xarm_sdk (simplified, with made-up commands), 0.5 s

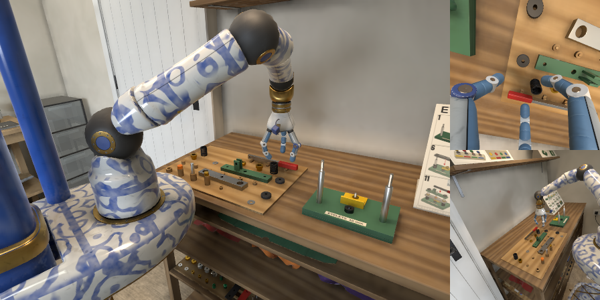R 566 -36 102, 2 0 -100, 3 100 0, 68, tips 0 -48 147, 34 19 147, -34 19 147. Base. Camera -104 -559 464, 59 72 -38, 76 -65 -6
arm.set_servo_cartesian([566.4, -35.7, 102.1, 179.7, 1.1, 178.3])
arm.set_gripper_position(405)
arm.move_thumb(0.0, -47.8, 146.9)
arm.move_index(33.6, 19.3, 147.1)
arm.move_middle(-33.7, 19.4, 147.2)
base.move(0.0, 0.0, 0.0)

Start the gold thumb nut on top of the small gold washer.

arm.set_servo_cartesian([553.5, 90.6, 97.7, 179.5, 0.2, 186.4])
arm.set_gripper_position(203)
arm.move_thumb(0.0, -28.0, 145.5)
arm.move_index(19.2, 11.2, 145.2)
arm.move_middle(-19.2, 11.3, 145.2)
base.move(0.0, -0.1, 0.0)
